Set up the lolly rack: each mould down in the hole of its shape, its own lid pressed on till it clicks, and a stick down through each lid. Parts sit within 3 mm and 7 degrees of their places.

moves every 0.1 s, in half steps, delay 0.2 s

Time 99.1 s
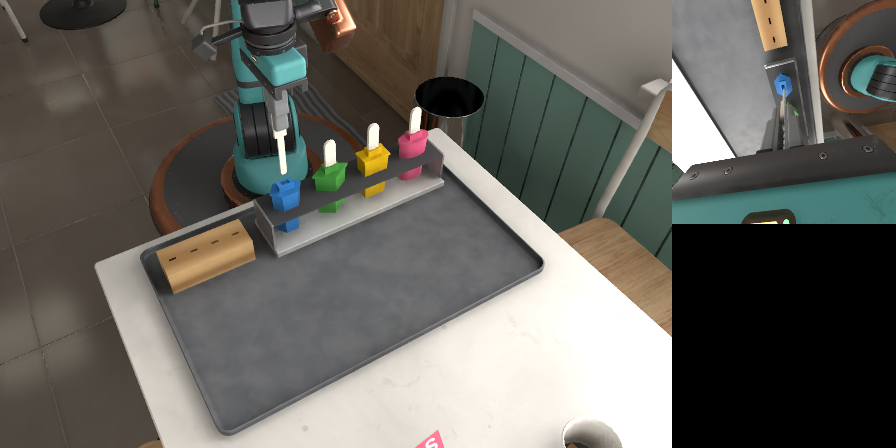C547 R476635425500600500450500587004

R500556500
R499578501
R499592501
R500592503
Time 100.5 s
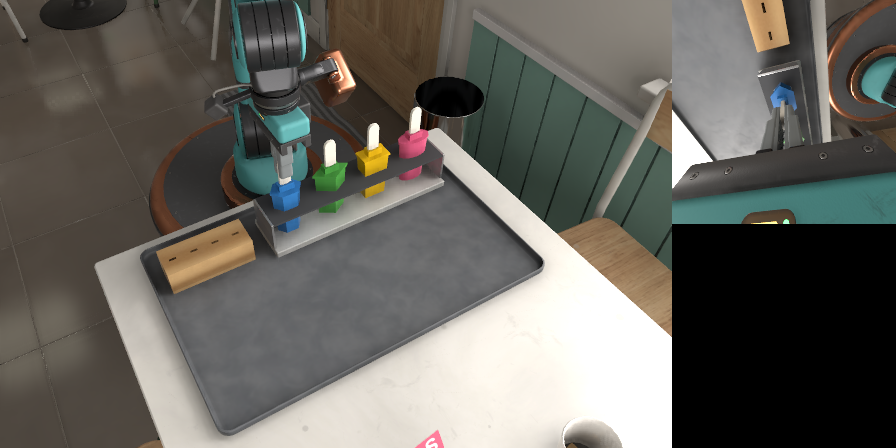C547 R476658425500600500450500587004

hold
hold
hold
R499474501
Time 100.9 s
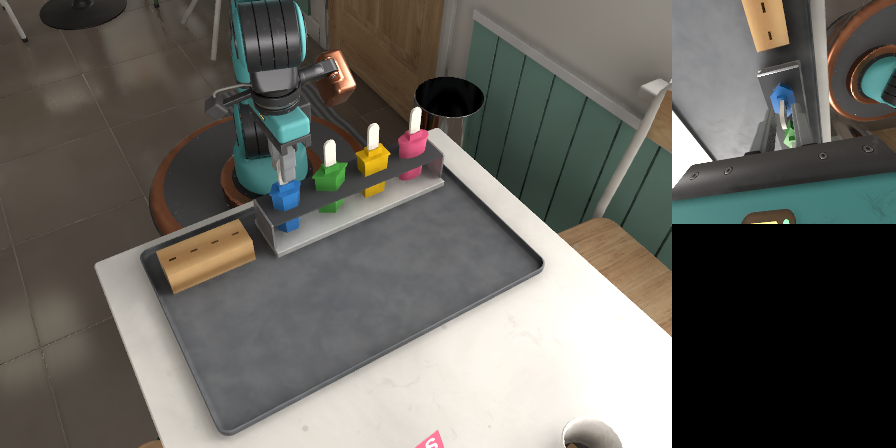C547 R476658425500600500450500587022

R499446501499500499538
R500410503
R501390501
R501390501
R500406500
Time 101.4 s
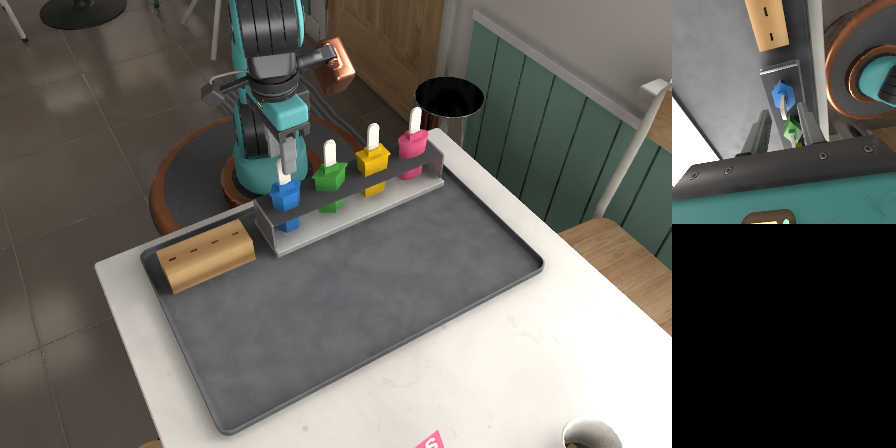C547 R475650425500600500450500587048

R499440501
R499470501
hold
hold
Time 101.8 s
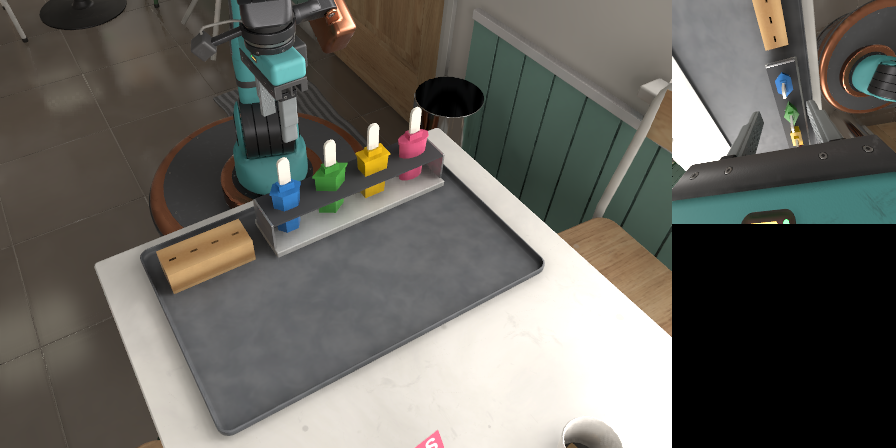C547 R476634425500600500450501587060

hold
hold
hold
hold
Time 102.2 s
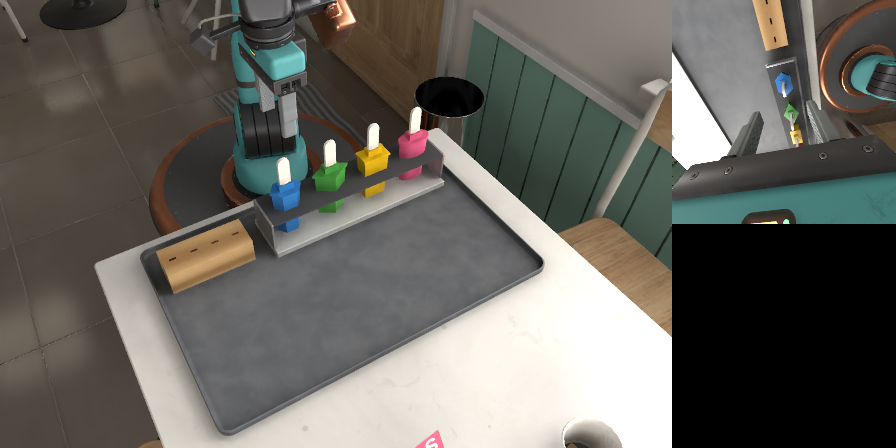C547 R476633425500600500450500587060

hold
hold
hold
hold
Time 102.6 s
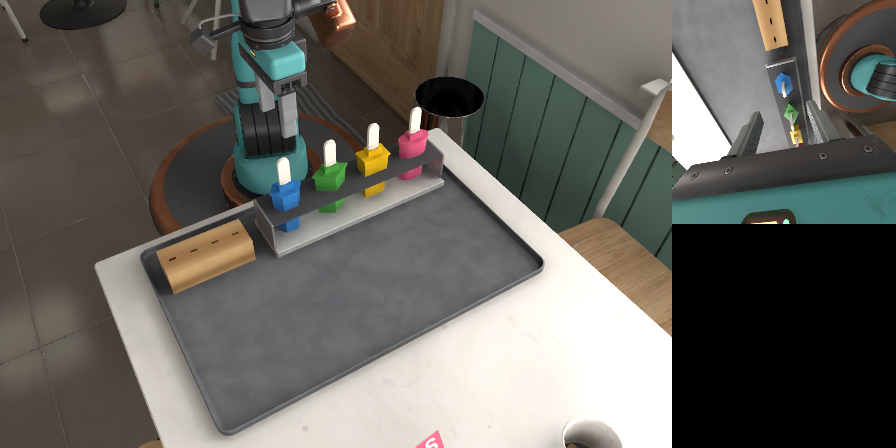C547 R476633425500600500450500587060

done
